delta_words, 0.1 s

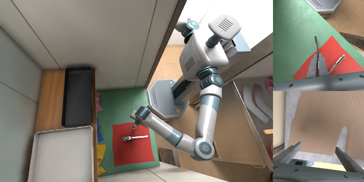R 95 920 811, 0 100 0, -14 0 99, 128. L 123 990 182, 1 100 0, 85 -1 -53, 5. Base. Camera 1850, 11 91 40, 99 -12 0

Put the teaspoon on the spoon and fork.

R right 0 tipaway 0 L right 1 down 2 near 15 cw 11 close 1
